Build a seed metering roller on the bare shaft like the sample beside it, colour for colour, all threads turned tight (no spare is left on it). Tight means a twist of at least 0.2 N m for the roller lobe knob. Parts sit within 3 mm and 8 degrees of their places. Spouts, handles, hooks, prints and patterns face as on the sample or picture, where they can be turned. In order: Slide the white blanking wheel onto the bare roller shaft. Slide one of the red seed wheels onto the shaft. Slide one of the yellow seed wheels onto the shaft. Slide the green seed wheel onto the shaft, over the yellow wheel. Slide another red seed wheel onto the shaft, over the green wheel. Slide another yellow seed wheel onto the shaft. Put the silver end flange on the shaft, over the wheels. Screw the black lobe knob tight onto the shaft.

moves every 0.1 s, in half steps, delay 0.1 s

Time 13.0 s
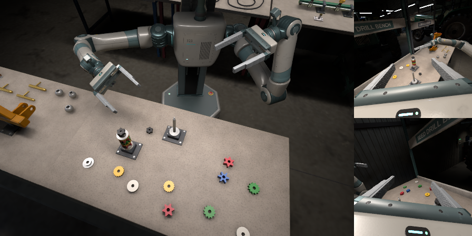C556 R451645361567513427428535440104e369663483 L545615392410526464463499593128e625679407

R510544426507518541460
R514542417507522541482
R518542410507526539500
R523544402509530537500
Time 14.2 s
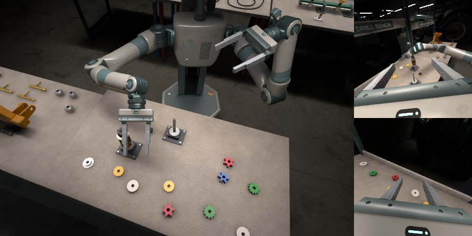C556 R463672311484552416401492514071e408661422 L545615392410526464463499593128e624678407

R504594437509580504500e662516399
R479606455505572495500e624524432
R461614472500564490500e589524457 Le500508500
R449606485497552488500e556518475
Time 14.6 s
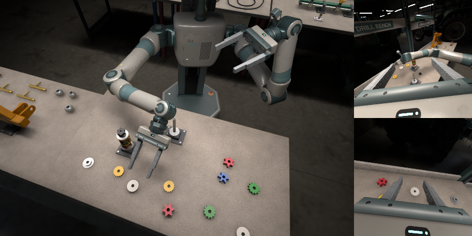C556 R461687303455555429413493549071e430663409 L545615392410526464463499593128e624678407

R450592495495542489500e534516486
R459566501496528491500e519514492
R470546503498518492500e511520495
R484524502499510494500e506512499
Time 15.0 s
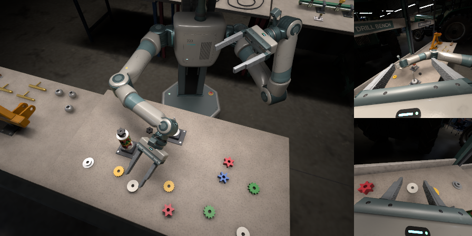C556 R453700302445556438425499566071e433666407 L545615392410526464463499593128e625678407

Re506508499
hold
hold
hold
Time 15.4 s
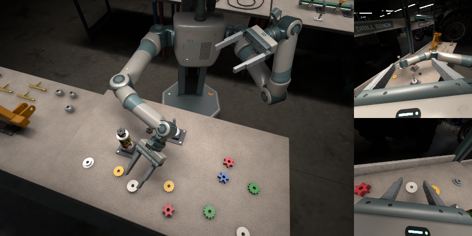C556 R452702302445557439426500567071e434666407 L545615392410526464463499593128e625678407

hold
hold
hold
R498496502
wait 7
R495514495
R489528488
R486544485500500502500
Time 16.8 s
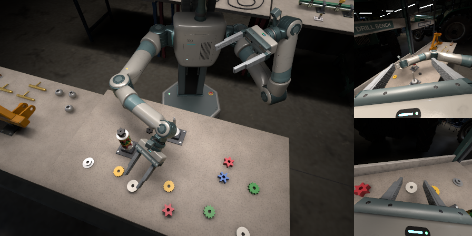C556 R452703301445557439426500567071e434667407 L545615392410526464463499593128e625678407

R489548486
R494548491
R495542495
R498534500
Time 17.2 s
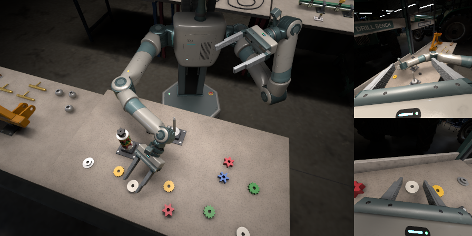C556 R450712299444557439426499568071e435671407 L545615392410526464463499593128e625678407

R498526502e502506502
R500514502
hold
hold
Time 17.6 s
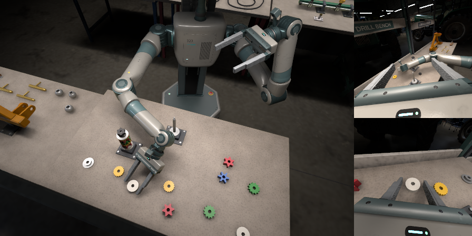C556 R450716299444556439426499567071e435672407 L545615392410526464463499593128e625678407

R500498502500500500474
hold
hold
hold
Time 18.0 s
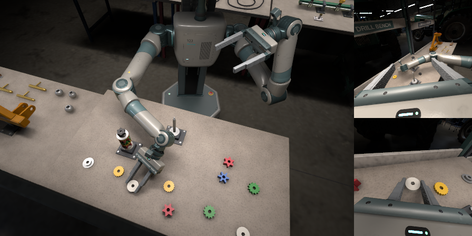C556 R450716299444557439426499567050e435672407 L545615392410526464463499593128e625678407

hold
R500496502500500500494
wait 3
R498476502
R501452504
R510420516500496500500
R522404534
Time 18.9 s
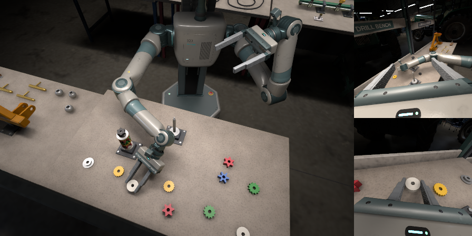C556 R450710299444557439426499567050e434669407 L545615392410526464463499593128e625678407

R540402557500494500500
R552414576500494500500e478454509 Le500506500
R559424587500494500500e478440511
R562428592500494500500e486426509
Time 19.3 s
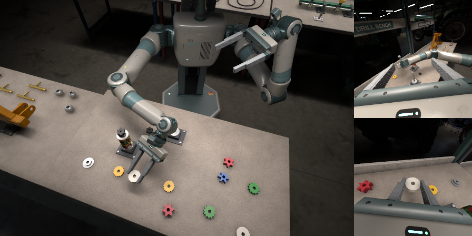C556 R457696308447556437423500564050e429660409 L545615392410526465463499593128e625679407

R563428594502494500500e492416510
R565430596502494500500e502406510
R565432596502494500500e509398512
R565432596e518390514
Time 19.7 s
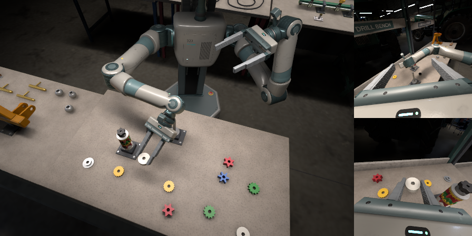C556 R469683325450556434420500561050e428645411 L545615392410526465463499593128e625678407

R565432596502496500500e527376520
R566434598502494500500e535368527
R566440600502494500500e543364533
R569450603502494500500e554366539
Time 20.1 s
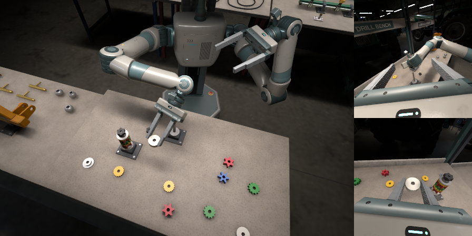C556 R478673339452556432419500558050e432623415 L545615392410526465463499593128e625678407

R569468603502496500500e557388534
R566482600502496500500e560408529
R557496587502496500500e556430522
R545502572e548452514
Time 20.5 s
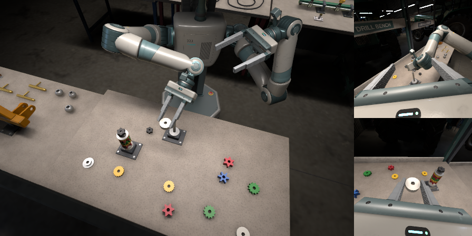C556 R490668356454556431417500555050e442606421 L545615392410526465463499593128e625678407

R535506554502498500500e536474504
R523506538
R513502522500498500500
hold
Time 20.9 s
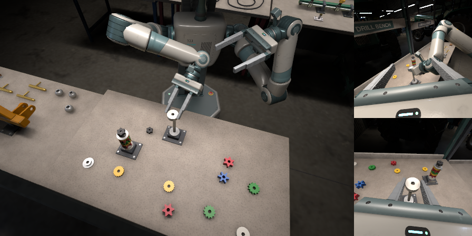C556 R496669364455557431416500554050e447602422 L545615392410526465463499593128e625679407

hold
hold
hold
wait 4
R500510500
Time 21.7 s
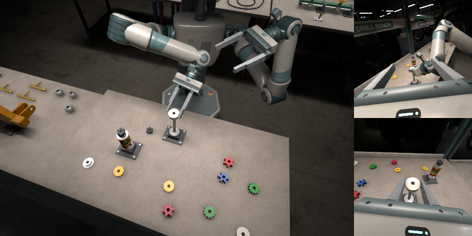C556 R496669365456557430416500554050e447602422 L545615392410526464463499593128e625679407

R502520498500502500500
R502528498
R502530500
R500530502
